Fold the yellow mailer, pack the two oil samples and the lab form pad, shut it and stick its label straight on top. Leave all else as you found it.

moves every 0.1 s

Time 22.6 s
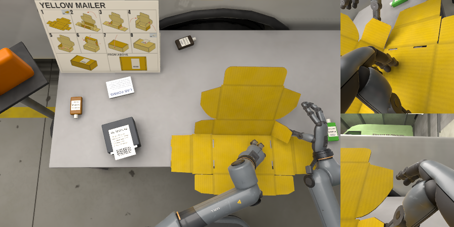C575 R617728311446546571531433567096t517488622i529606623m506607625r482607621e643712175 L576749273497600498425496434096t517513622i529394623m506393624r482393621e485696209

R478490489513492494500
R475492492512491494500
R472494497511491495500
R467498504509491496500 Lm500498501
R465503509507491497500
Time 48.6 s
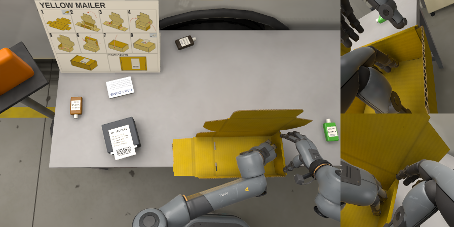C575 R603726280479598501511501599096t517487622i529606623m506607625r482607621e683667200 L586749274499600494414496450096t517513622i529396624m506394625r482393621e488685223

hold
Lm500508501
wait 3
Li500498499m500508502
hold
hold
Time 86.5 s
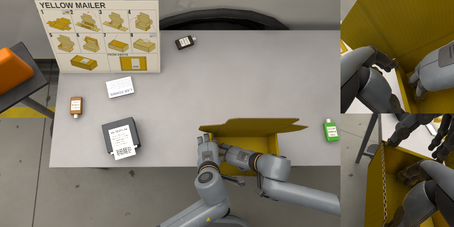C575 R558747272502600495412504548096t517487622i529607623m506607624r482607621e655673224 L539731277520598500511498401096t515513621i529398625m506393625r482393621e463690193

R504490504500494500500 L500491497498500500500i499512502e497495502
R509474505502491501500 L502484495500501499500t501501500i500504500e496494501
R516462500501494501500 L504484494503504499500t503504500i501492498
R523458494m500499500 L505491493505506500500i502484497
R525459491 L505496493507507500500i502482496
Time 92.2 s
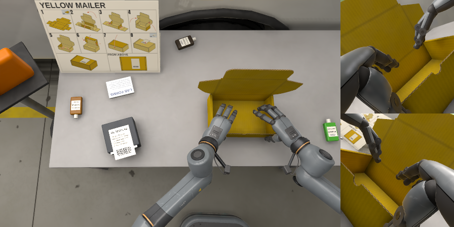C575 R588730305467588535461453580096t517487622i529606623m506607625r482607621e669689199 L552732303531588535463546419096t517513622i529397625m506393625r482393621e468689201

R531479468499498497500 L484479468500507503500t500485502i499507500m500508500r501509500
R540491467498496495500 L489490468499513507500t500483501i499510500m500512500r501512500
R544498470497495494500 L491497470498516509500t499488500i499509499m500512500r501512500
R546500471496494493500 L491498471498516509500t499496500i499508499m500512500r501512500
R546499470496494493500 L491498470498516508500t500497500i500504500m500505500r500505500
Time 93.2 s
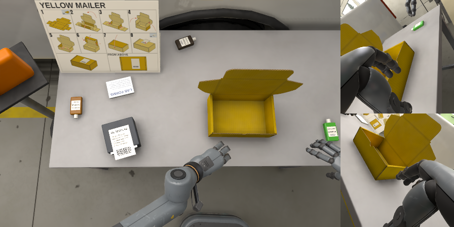C575 R634724270483596523440471575096t517487622i529606623m506607625r482607621e696643174 L539725269519597517417526450060t517489624i527414625m506410625r484413621e447644200

R543498470496495494500 L491497471498515508500
R541498472497495494500 L491498472498514508500
R541499472497495494500 L491498472498514508500
R542499470497495493500 L491498472498515508500
R543498469497495493500 L493499480498511507500e512470508
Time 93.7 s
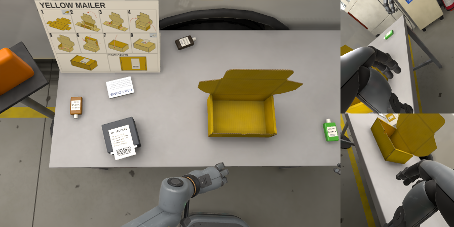C575 R657723254492598517431483570096t517487622i529606623m506607625r482607621e694622166 L533723253509599511404512474063t517493624i527414625m506413625r484413621e452620204

R544499469496495493500 L496500491499505504500
R532499478497496495500 L498501497
R514500490
hold
R500500500
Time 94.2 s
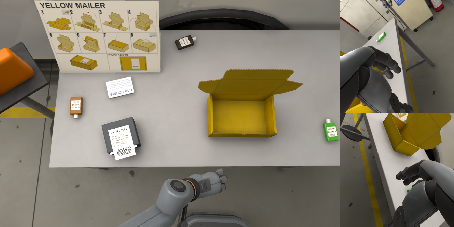C575 R671722245498599513426490567096t517487622i529606623m506607625r482607621e691614163 L532723251507599510403509478063t517493624i527414625m506413625r484413621e453617204

hold
hold
hold
R499500499 L499499499
hold
hold
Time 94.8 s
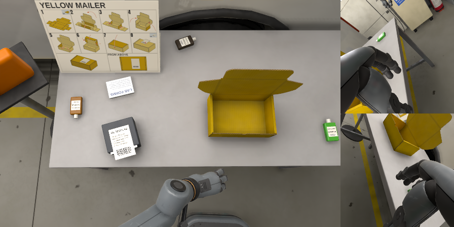C575 R670722245498599513426490567096t517487622i529606623m506607625r482607621e691614163 L532723251506599510403509478063t517493624i527414625m506413625r484413621e453617204

hold
hold
B503500501
B512500505
R500500501 B525500511
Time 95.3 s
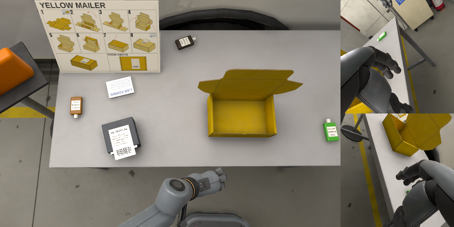C575 R669722248498599513425490566096t517487622i529606623m506607625r482607621e691614166 L531722253506599511403509477063t517493624i527414625m506413625r484413621e453617205

B537500515
B547501518
B555501522
B560501525
L499500500 B563501525
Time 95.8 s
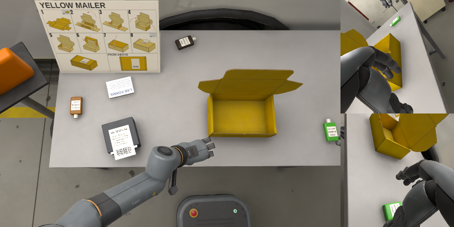C575 R660722286497599513420490559096t517487622i529606623m506607625r482607621e689614202 L522723279505599510405508469063t517493624i527414625m506413625r484413621e448617222

B564501527
R499500501 B562501527
B557501525
B550501523
B541501518
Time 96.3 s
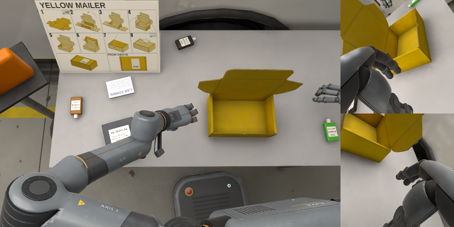C575 R646723326496599512415491552096t517487622i529606623m506607625r482607621e683614246 L509723305505599511409508460063t517493624i527414625m506413625r484413621e441616243

R501498496 L501499497 B531501513
B519500507
R501499498
hold
hold
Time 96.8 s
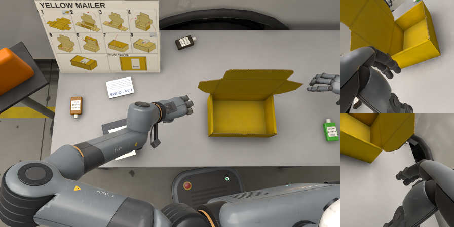C575 R644722333496599512414490550096t517487622i529606623m506607625r482607621e680614257 L507723310504599511409508458063t517493624i527414625m506413625r484413621e439617249

L500499499
hold
hold
hold
hold
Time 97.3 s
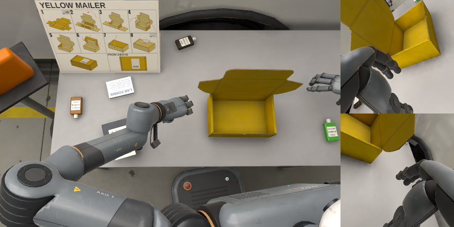C575 R643722333496599512414490550096t517487622i529606623m506607625r482607621e680614257 L506723310504599511410509458063t517493624i527414625m506413625r484413621e439617248

hold
hold
hold
hold
L502502515499492499500
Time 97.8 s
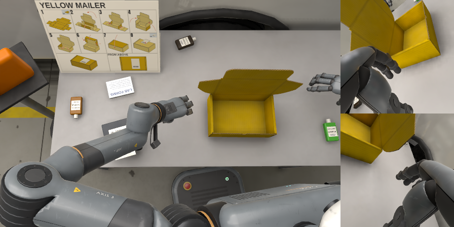C575 R643722333496599512414490550096t517487622i529606623m506607625r482607621e680614258 L506723310504599511410509458063t517493624i527414625m506413625r484413621e439617248

L503504531498485498500
L503505537498482498500
L503504538498482498500
L504504537498482498500
L504503537499482498500
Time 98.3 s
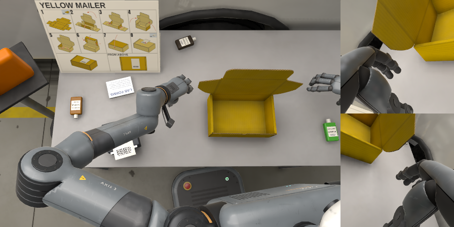C575 R643722333496599512414490550096t517487622i529606623m506607625r482607621e680614258 L508726331504600507429508430063t517493624i527414625m506413625r484413621e439627256

L504504537499482498500
L503504538499481497500
L503504538499481497500
L503504538498482498500
L504504537498482498500
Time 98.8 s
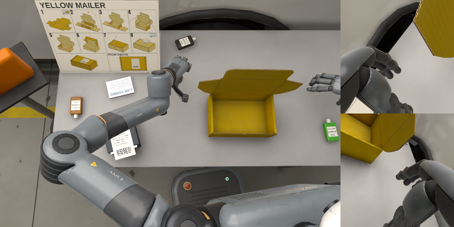C575 R643722333496599512414490550096t517487622i529606623m506607625r482607621e680614258 L510729351506600505457507410063t517493624i527414625m506413625r484413621e443638267

L504504537499482498500e515514522
L504505537499482498500e518513524
L504503538499482498500
L503504537498481498500
L503504537498481498500
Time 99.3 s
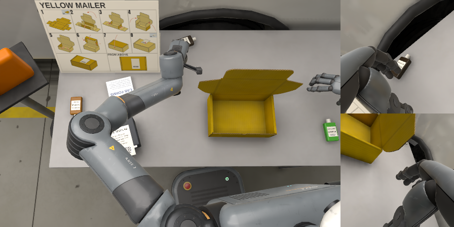C575 R643722333496599512414490550096t517487622i529606623m506607625r482607621e680614258 L512731371508600504491504401063t517493624i527414625m506413625r484413621e453645279

L504504537499482499500
L504504537499482499500
L503505537498482498500e534510524
L503504538498482498500e538509523
L504504538499482499500e543512521
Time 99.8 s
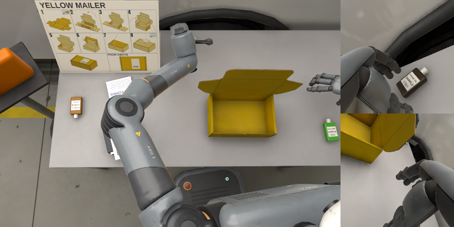C575 R643722333496599512414490550096t517487622i529606623m506607625r482607621e680614257 L514734392510599503524500403063t517493624i527414625m506413625r484413621e471652292

L504503534499483499500
L503501521500489499500
L501500507
hold
hold
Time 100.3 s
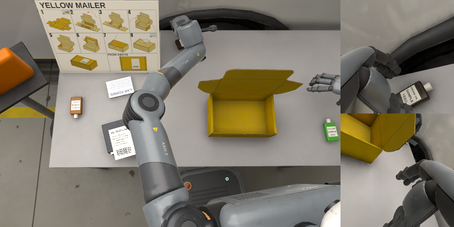C575 R643722333496599512414490550096t517487622i529606623m506607625r482607621e680614258 L515734399511599504537500407063t517493624i527414625m506413625r484413621e483655296

hold
hold
hold
hold
hold
hold
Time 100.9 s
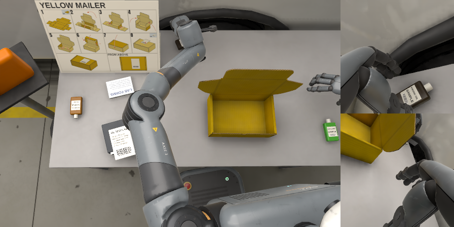C575 R643722333496599512414490550096t517487622i529606623m506607625r482607621e680614258 L515735399511599504537500407063t517493624i527414625m506413625r484413621e483655296

hold
hold
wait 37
L499515501
L499529502500501500500
L500530501
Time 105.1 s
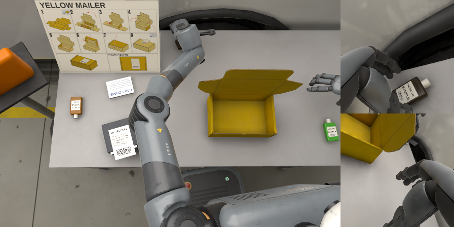C575 R643722333496599512414490550096t517487622i529606623m506607625r482607621e680614258 L515741400511599504536500407063t517493624i527414625m506413625r484413621e486660296

L500522501
L500516500
L500512499
hold
L499502500
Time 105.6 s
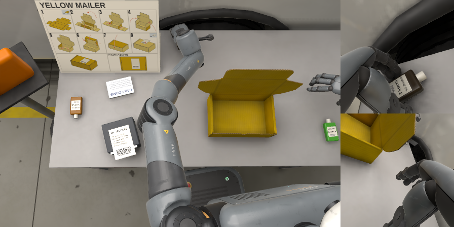C575 R643722333496599512414490550096t517487622i529606623m506607625r482607621e680614258 L515749400511599504536500407063t517493624i527414625m506413625r484413621e491665295

hold
Lt500497500i500503500m500503500r500503500
Lt500492500i499508500m500508500r501508500
Lt500488500i499512500m500512500r501512500
Lt500489500i499511500m500512500r501512500
Lt500498500i500501500m500501500r501506500
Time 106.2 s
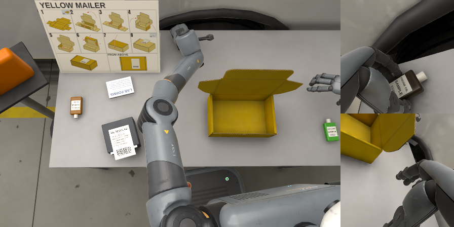C575 R643722333496599512414490550096t517487622i529606623m506607625r482607621e680614258 L515749400511599504536500407046t517485624i526423625m506422625r485422621e491665295

Lt501494499i500502499m500500499r500503500
Lt501487498i500505499m500500499
Lt501485498i499508499m500503499r500502500
Lt500485498i499510499m500505500r500503499
hold
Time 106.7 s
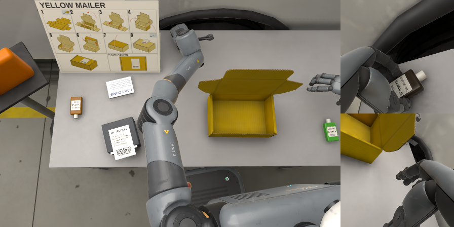C575 R643722333496599512414490550096t517487622i529606623m506607625r482607621e680614258 L515749400511599504536500407041t517482624i526424625m506424624r485425621e491665295

Lt500485497i499510498m500505499
Lt501484497
hold
hold
hold
R490498480500504500500 L500491500
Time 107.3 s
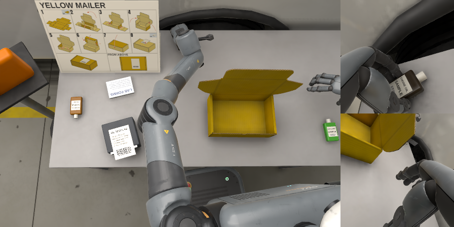C575 R643722333496599512414490550096t517487622i529606623m506607625r482607621e680614258 L515749400511599504536500407041t517483624i526425624m506425624r485426621e491665295

R483497462500507499500 L500480500e488484504
R487497469500506499500 L499465499
L500455497
L506454490
L511461479e469470494
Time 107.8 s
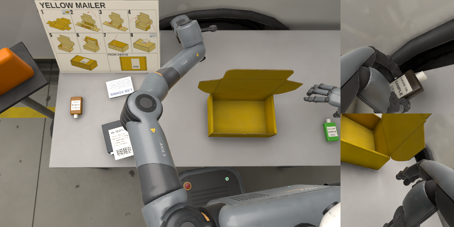C575 R638721322497599512418491556096t517487622i529606623m506607625r482607621e678607252 L516731398511599504536500407041t517483624i526425624m506425624r485426621e480653296

L503476463499502500500e462475487
R499499498 L493491450500504500500e455484477
L488498445501504500500e456491473
L488500445500504500500e460492470
L489501445500505500500e464492469
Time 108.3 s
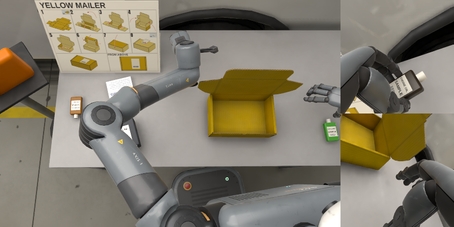C575 R638721322497599512418491556096t517487622i529606623m506607625r482607621e678607252 L513724373510599505531502405041t517483624i526425624m506425624r485426621e458645284

L490501446500505500500
L489501445500505500500
L488499445500505500500
L488501445500504500500e477490463
R500500500 L489501445500504500500
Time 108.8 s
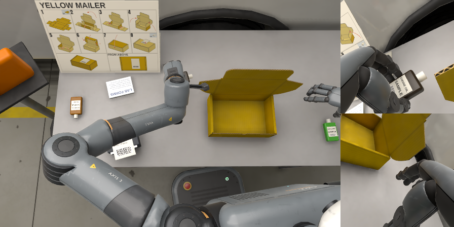C575 R638721322497599512418491556096t517487622i529606623m506607625r482607621e678607252 L508723346511599506523503403041t517483624i526425624m506425624r485426621e442641264

L490501445500505500500
L492501447500505500500
L500500455500505500500
L512501464500504500500
L528501478500504500500e502507508
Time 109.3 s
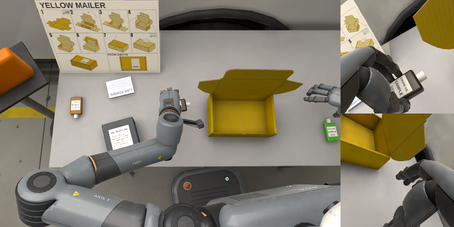C575 R638721322497599512418491556096t517487622i529606623m506607625r482607621e678607252 L505723319512599507515505401041t517483624i526425624m506425624r485426621e435639246

L542501490500505501500
L551501497500505501500
L554501499500504500500e521525545
L554500500501504500500e527524546
L554500500501505500500e532523544
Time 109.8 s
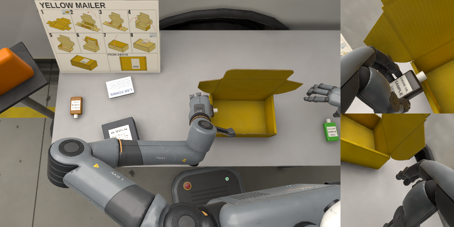C575 R638722322497599512418491556096t517487622i529606623m506607625r482607621e678607252 L530723315511599507507506400041t517483624i526425624m506425624r485426621e444650267

L554501500501505500500e537522541
L550506501500504500500e538521535
L537522504496503500500e532520524
L522538507492501499500e524520513
L509545506494500499500e515521504
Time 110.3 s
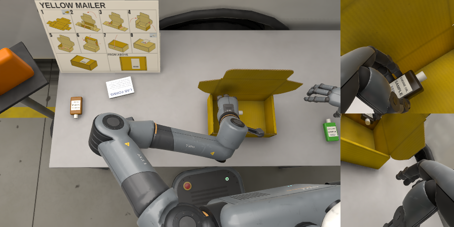C575 R639722322497599512418491556096t517487622i529606623m506607625r482607621e678607252 L556733316511599501500501400041t517483624i526425624m506425624r485426621e462662283

L501544502e509521498
L498534500
L498522500t502488498i500506499m500503499r500502500
L499511499t501496500i500502500m500501500r500501500
L499504500t500501500i500499500m500499500r500499500
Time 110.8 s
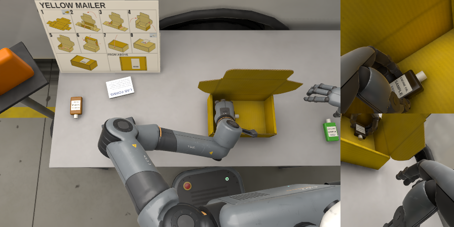C575 R638721322497599512418491556096t517487622i529606623m506607625r482607621e678607252 L556748317512599499500499400042t517483624i526425624m506425624r485426621e465669282

Li500499500r500498500
Lt500502500i500498500m500498500r500498500
Lt500502500i500498500m500497500r500497500
L500501500t500506500i501494500m500494500r499494500
Lt500504500r499494500
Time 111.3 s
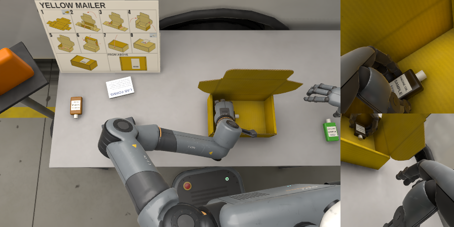C575 R638721322497599512418491556096t517487622i529606623m506607625r482607621e678607252 L556749317512599499500499400049t517487624i526421624m506422624r485422621e465670282

Lm500494501
L500497500
L500489500m500496501
L500480500m500499500
L500471498m500501500e495483504
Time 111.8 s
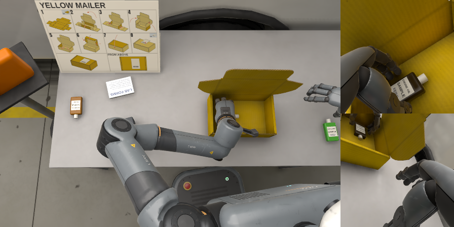C575 R638721322497599512418491556096t517487622i529606623m506607625r482607621e678607252 L556744317512599499500499400056t517489624i527417624m506416625r484418621e464668282

L500465497e495480505
L500462497e494480504
L494465495499498500500t500504500i500496500m500497500r500496500e491482500
L473477493499492501500m500496500e480485488
L454489490499486501500e471489476
